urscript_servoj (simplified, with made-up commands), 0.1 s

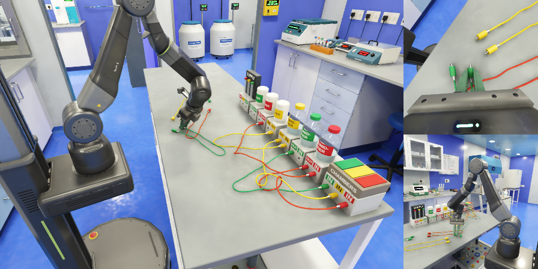R joints -3 40 95 30 60 -132, 450 60 16, -22 42 -88, 89 45 0, 13. Torso joints 469. Base. Camera 125 -812 547, 37 77 -53, 90 -44 -2
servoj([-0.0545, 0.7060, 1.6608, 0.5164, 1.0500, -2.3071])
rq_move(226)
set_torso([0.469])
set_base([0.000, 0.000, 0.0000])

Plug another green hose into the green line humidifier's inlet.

servoj([-0.0555, 0.6810, 1.6591, 0.5096, 1.0725, -2.2916])
rq_move(255)
set_base([0.000, 0.000, -0.0003])
